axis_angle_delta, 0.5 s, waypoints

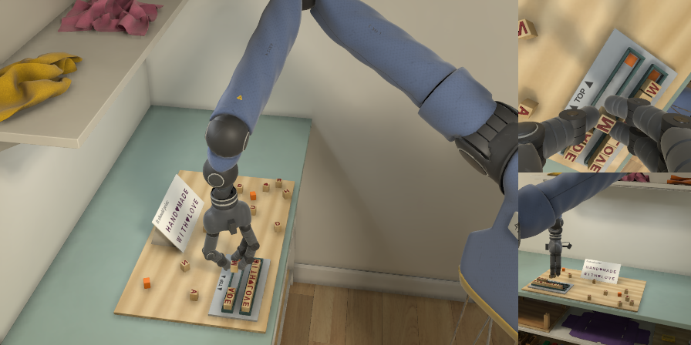R 582 -471 884, -8 3 -100, -99 9 9, 7, tips 0 -17 176, 15 9 176, -15 15 178. Base. Camera 1017 577 1920, -36 -74 -57, -90 43 1

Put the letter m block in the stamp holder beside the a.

position: 1.3 2.0 -2.8; rotation: 0.23 -0.20 -0.95 3.0; gripper: 0.0; thumb: 0.0 0.6 -0.2; index: 0.0 0.0 0.0; middle: 0.0 -1.0 -0.4
base: 0.0 0.0 0.0
